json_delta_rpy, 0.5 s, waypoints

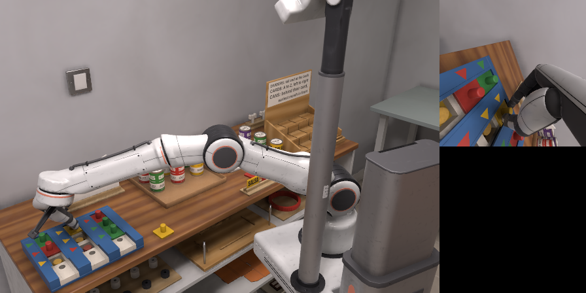R 422 691 64, 30 -39 -87, 86 51 7, 6, tips 23 45 177, 23 81 179, 9 64 89, -14 61 79, -31 60 72. Base. Camera -713 709 820, 82 -38 -44, -42 -91 0

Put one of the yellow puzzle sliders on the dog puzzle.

{"arm": {"position": {"x": -2.3, "y": -4.0, "z": 14.5}, "rotation": {"roll": 0.1, "pitch": 0.2, "yaw": -0.3}, "grip": 0.16, "thumb": {"thumb_x": -0.6, "thumb_y": -11.4, "thumb_z": 0.0}, "index": {"index_x": -1.3, "index_y": 15.8, "index_z": -1.1}, "middle": {"middle_x": 0.0, "middle_y": -1.5, "middle_z": 6.0}, "ring": {"ring_x": 0.0, "ring_y": -0.5, "ring_z": 5.0}, "little": {"little_x": 0.5, "little_y": -2.0, "little_z": 4.0}}, "base": {"forward": -0.1, "left": -0.1, "turn_left": 0.0}}
